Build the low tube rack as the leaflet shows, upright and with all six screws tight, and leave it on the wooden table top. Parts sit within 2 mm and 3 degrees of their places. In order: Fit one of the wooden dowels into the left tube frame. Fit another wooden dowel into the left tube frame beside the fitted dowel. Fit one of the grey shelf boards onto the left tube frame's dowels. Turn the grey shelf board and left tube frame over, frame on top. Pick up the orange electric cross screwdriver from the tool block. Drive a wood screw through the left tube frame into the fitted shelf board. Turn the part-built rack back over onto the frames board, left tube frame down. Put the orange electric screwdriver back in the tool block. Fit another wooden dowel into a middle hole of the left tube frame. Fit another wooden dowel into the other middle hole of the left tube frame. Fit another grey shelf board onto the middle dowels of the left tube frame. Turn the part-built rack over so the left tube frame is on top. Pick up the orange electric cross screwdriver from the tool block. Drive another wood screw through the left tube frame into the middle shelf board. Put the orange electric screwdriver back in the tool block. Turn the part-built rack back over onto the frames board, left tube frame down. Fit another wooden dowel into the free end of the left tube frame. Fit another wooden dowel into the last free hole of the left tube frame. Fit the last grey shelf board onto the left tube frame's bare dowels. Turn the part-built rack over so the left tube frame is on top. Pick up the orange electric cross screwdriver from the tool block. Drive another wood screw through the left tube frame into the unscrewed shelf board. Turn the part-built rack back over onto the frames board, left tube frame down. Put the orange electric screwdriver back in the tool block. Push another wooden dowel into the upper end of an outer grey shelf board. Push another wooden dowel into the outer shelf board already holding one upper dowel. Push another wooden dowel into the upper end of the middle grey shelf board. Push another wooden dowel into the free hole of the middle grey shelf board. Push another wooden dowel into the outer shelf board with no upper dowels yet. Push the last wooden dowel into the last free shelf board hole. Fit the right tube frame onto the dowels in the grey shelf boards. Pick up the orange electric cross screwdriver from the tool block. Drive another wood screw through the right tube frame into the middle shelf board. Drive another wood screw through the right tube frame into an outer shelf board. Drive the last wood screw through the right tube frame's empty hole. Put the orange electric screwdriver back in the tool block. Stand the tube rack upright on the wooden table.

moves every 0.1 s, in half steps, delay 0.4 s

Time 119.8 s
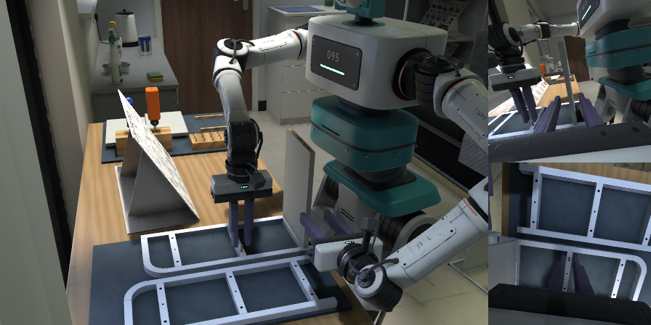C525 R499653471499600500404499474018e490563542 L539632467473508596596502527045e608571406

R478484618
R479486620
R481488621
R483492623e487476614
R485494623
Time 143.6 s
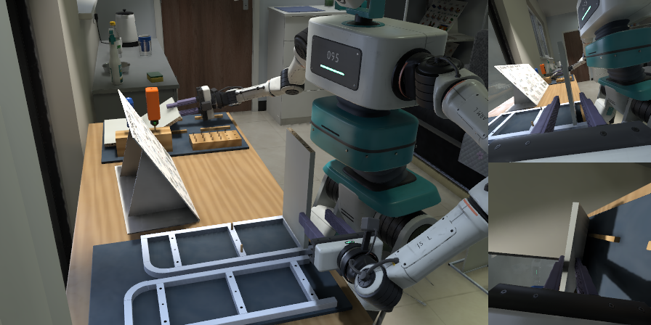C525 R422646681404515475514599504017e541607654 L539632467473508596596503527050e608571406

R502466498498500500492 L433480479502500500500
R508452501496500499494 L413470474504500501500
R516430501493500503494 L403462474504500501500
R527414499487500504494 L403456476506500503500e423500508
R538400495481498503500 L412448481506500503500
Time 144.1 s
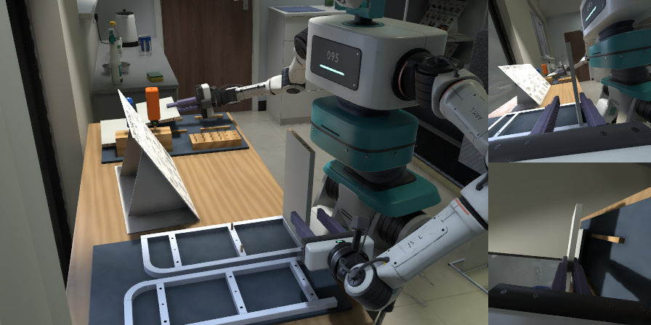C525 R422643680404514475514599503011e543607655 L532630465473508596596502527050e605571406

R543390490477494504500 L431448487506498501500
R546388482473492503500 L456458494
R546388472469488502500 L476472498502500500500
R547392458465482500500e541460508 L490486498502500500500
R545400443464474497500
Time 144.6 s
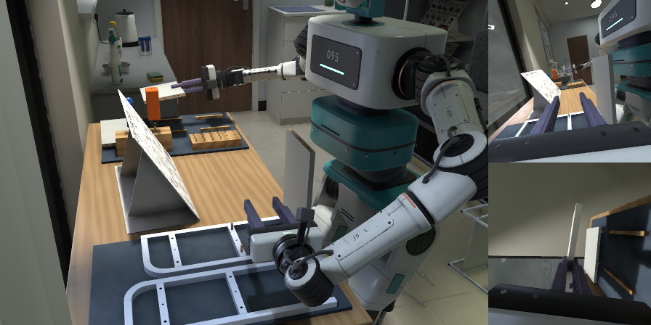C525 R429621680404512473514599492012e555597661 L507618459474503596596503526050e586572407

R544408427462468495500
R543420412463462493500
R542436398465458491500
R537452387470454488500
R535468380474452487500e476490508
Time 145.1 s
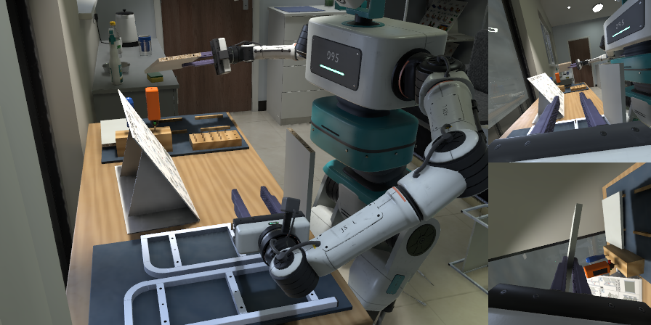C525 R442592668411503455521591465012e568583665 L503613458473502596596502527050e582572408

R533484378476454485500e472496507
R531494378482456486500e470496507
R531502378486456487500e464492507
R531510380490460486500e460494507
R528518381495462485500e456494506
